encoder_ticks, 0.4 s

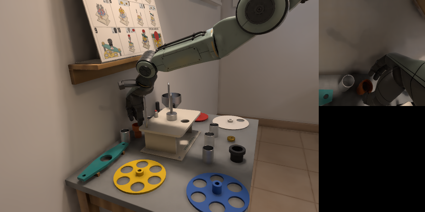R joints 22 39 36 -27 -46 47, 729 -315 79, 0 1 -100, 57 -82 0, 49, tips 20 22 149, 30 90 150, 8 90 150, -13 48 80. Torso joints 749. Camera 500 439 397, 17 -93 -32, -99 -15 -6
2298,2495,2454,1743,1525,2585,49,20,22,149,30,90,150,8,90,150,-13,48,80,749

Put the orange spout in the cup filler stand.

2298,2467,2559,1772,1455,2540,49,19,22,149,31,90,150,8,90,150,-13,48,80,723
